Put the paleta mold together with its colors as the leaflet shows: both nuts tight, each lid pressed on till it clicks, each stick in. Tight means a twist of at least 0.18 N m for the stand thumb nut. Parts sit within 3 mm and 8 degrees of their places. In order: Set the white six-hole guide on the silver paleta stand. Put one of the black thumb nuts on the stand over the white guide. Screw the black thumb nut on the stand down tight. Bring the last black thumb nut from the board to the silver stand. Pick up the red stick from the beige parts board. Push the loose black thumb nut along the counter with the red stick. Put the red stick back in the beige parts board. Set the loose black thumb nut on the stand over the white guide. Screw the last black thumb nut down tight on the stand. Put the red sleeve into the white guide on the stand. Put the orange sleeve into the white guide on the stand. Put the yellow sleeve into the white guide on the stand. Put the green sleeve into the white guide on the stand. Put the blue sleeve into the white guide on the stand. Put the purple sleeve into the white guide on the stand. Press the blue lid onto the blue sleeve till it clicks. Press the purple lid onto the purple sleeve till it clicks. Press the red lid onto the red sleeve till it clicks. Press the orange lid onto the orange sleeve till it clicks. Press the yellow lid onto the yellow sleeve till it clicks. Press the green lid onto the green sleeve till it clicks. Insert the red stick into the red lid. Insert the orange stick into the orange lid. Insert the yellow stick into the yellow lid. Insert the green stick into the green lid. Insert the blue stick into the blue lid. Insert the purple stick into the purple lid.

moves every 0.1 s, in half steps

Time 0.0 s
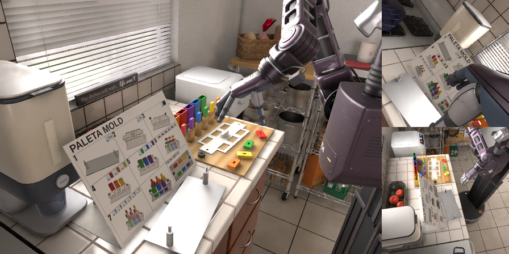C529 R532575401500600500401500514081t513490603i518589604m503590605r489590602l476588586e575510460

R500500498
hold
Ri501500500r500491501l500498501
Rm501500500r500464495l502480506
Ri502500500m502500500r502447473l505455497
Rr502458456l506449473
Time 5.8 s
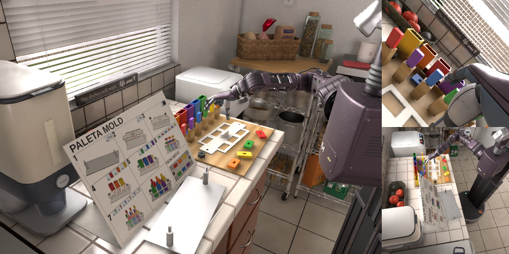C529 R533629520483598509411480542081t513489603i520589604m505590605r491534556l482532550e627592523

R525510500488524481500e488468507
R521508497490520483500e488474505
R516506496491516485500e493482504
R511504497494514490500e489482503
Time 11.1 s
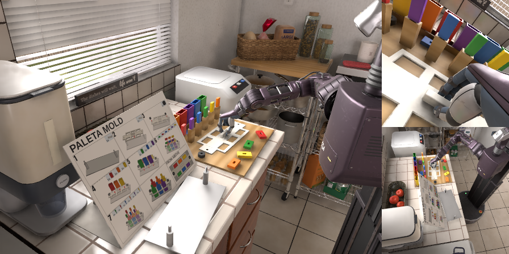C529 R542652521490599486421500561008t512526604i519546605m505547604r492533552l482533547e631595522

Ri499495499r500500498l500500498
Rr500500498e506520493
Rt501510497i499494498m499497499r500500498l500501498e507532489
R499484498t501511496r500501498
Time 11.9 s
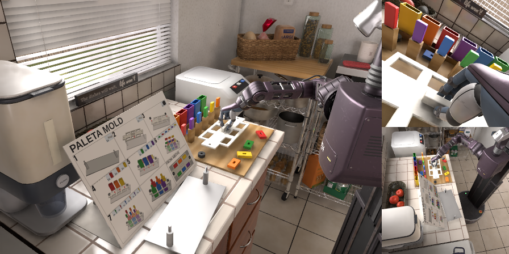C529 R541641515487598483420500560008t512526604i520545606m505548604r492535548l482535543e633599520

R493460412485494511500t501510497i499494498m500496498r500501499
R488474398483494512500t502511497m500495498
R483482395483494512500r500501499e473490510
R477486395483494510500t502513496i499493497m500494497e456476518
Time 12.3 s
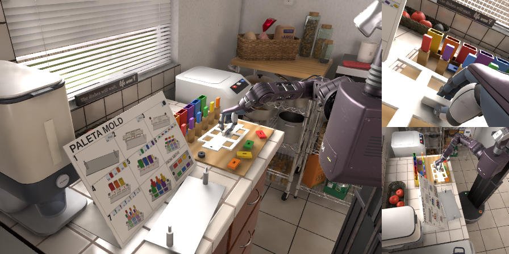C529 R539636494480594471418500557008t512526604i520545606m505547604r492536547l482535543e630599521

R472486396483492510500e439464520
R473488409485494509500e441488512
R476490424490496508500e450540494
R474490432490496506500e451570482
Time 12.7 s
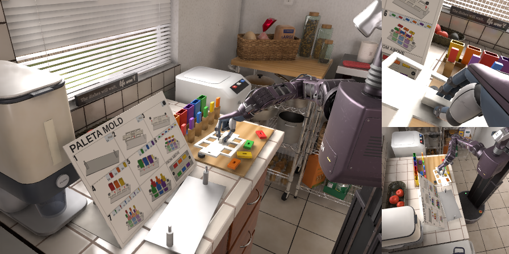C529 R533633476475589462416500554007t512526604i521545605m506547604r492536547l482535543e618599523

R468490422490494506500e436578474
R461488410490494506500e416570466
R455486398493492504500e398554464
R453484398493492504500e387514472
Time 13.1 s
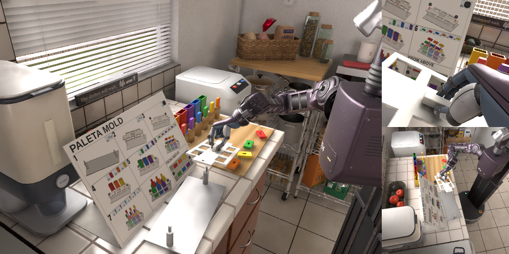C529 R525631458475586456414500550007t512526604i521545605m506547604r492536547l482535543e601614516

R456484402495492503500e380466484
R461486416498494501500e385428492
R464486421502494500500e384408485
R468488430505496497500t503513496i498495498m499494497e389394474
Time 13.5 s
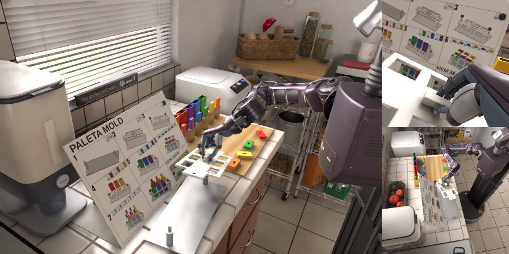C529 R517629440476586455411499546007t512526604i521545605m506547604r492536547l482535543e576603512

R470488437510496494500e396388462
R470490439514496493500e404394447
R469492428521496489500e398390415
R463494418528496486500
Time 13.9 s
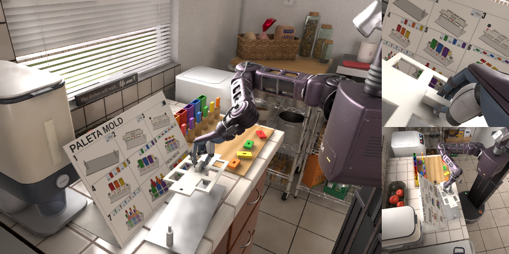C529 R510628427483592465410500544008t512526604i520545605m505547604r492536547l482535543e555581501

R461500418533496484500e416400376
R468508424533496485500e436412370
R479516445525498490500e459444399
R489524468514498493500e479472435
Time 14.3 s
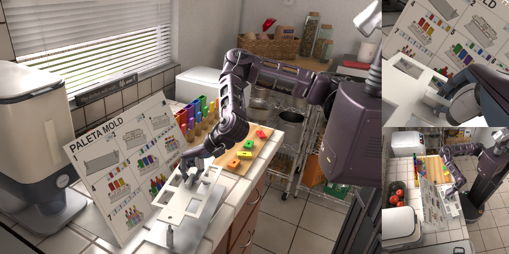C529 R504631414492598484409500542008t513526604i520545605m505547604r492536547l482535543e541565476

R497516489e492488467
hold
hold
hold
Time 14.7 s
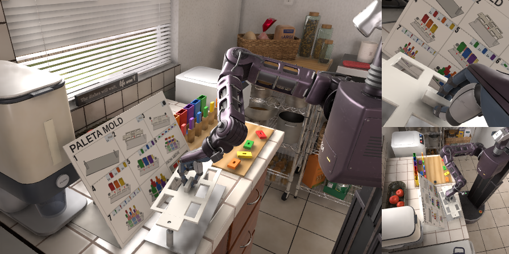C529 R504632414493599485409500542008t513526604i520545605m505547604r492536547l482535543e540563472

hold
hold
R502500499502500500500
R504498499
hold
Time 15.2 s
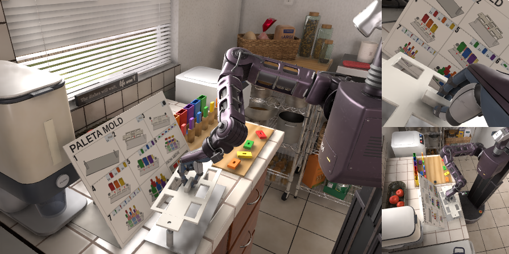C529 R504633414493599485409500542008t513526604i520545605m505547604r492536547l482535543e539563472

hold
hold
R504502499495504505500e501502504
R507508498490506508500e501500504
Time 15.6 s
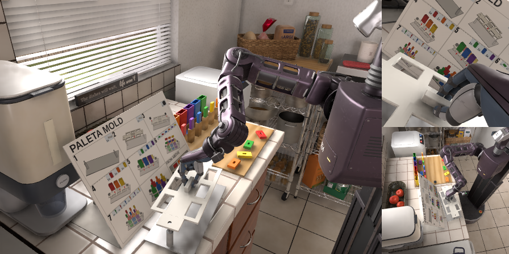C529 R504633414492598484410499543008t513526604i520545605m505547604r492536547l482535543e540563472

R509510498490504506500t501513496i499494498m499493496e501496502
R509508498e500494498
Re500496494
hold
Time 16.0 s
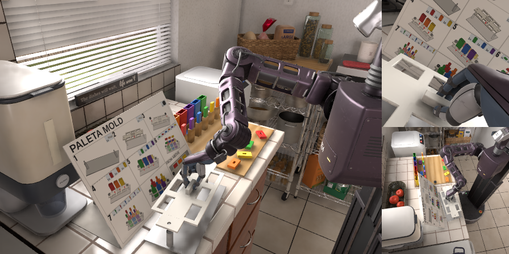C529 R505635414489597480410499544007t512526604i521545606m505546603r492536547l482535543e540563472

hold
hold
R502498499498498500500e502494500
R500498498498498501500e502490500
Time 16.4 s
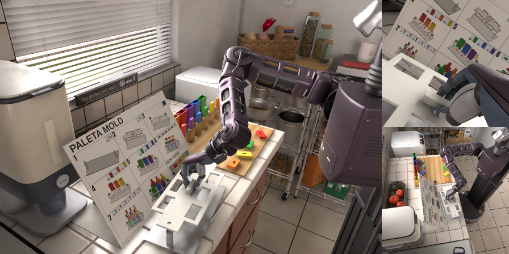C529 R505635414489597480410499544007t512526604i521545606m505546603r492536547l482535543e540562472

R500498498498498501500e502492500
Re501496502
hold
R502498499
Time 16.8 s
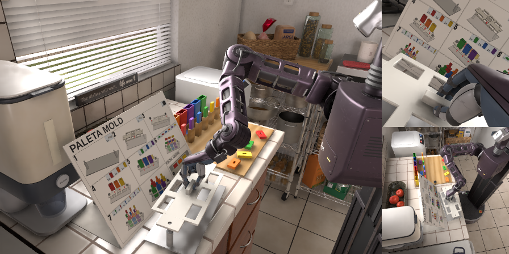C529 R505635414489597478410499543007t512526604i521545606m505546603r492536547l482535543e540561472

hold
R502500499
Re500492492
R502504499e500486492
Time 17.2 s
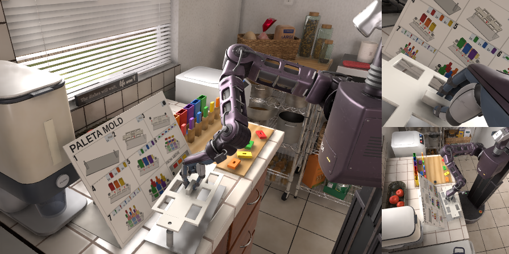C529 R505635414489597478410499543007t512526604i521545606m505546603r492536547l482535543e540561472

R503506497e499486487
R502508499e499496489
R502510499e499502498
R502508499e499506498
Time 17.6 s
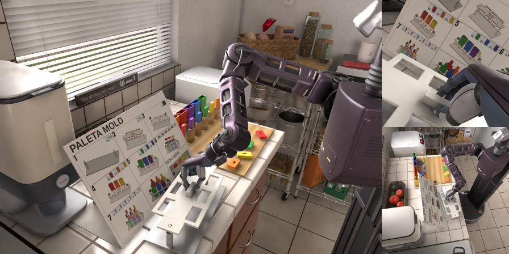C529 R505637414489597478410499543007t512526604i521545606m505546603r492536547l482535543e540560470

Re499504498
Rt500513496m500494497
hold
hold
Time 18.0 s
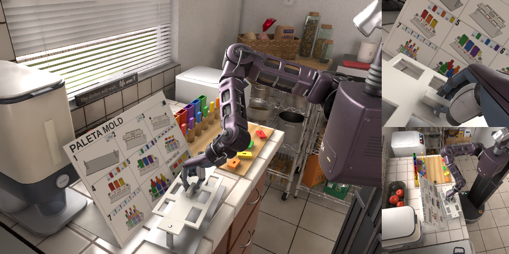C529 R505637414489597478410499543007t512526604i521545606m505546603r492536547l482535543e539560470

R500506498
R500512498
R502514499
R502510499
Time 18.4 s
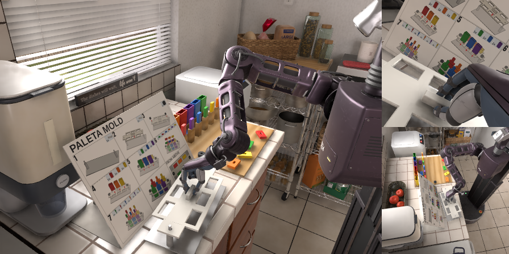C529 R505640414489597478410499543007t512526604i521545606m505546603r492536547l482535543e539562470

R502506499
R500504498t500510497i499496499m500495498
R502500499t500503499i500499499m500498499
Rt500499500i500501500m500501500
Rt500497500i500503500m500503500
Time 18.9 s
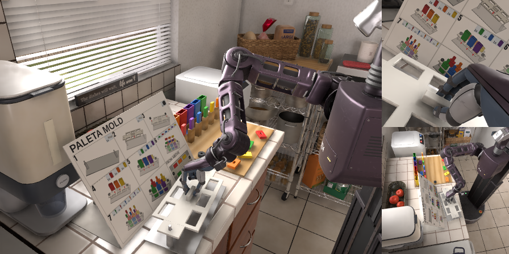C529 R505641414489597478410499543009t512525604i521546606m506547604r492536547l482535543e539563470

Rt500495500i500505500m500505500
Rt500494500i500511500m500508501r500500503l501498502
Rt500498500i499509500m500507501r500499503l500499502
Rt500501500m500505501r500498506l500499505
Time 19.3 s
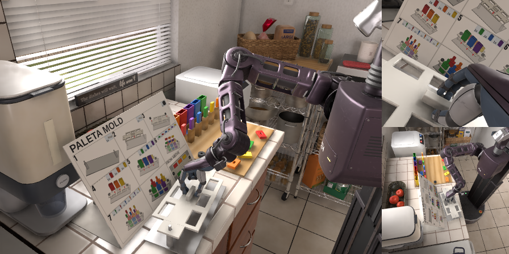C529 R505641414489597478410499543023t512519604i521555606m506554604r492535549l482534545e539563470

Rm500504501r500499503l500499504
Rl500500503
Rm500503502r500500502
Rl500500501
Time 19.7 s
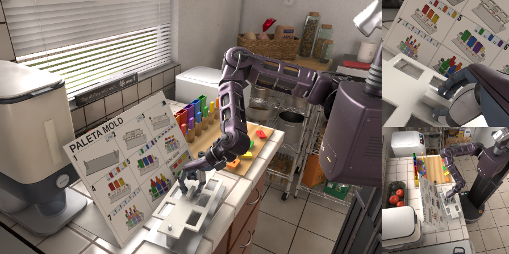C529 R505641414489597478410499543023t512521604i520557606m506557605r492534552l482533549e539563470

hold
Rm499503501r500500502l501499501
Rt501500501
R500490498
